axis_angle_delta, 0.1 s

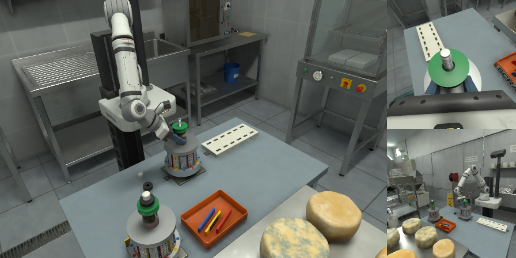R 549 -63 166, 26 66 -70, 93 -37 0, 43. Base. Camera 1273 -574 777, -66 52 -54, 64 77 -4

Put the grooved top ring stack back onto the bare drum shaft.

position: 0.0 -0.1 0.2; rotation: 0.39 0.49 -0.78 0.1; gripper: 3.3
base: 0.0 0.0 0.0
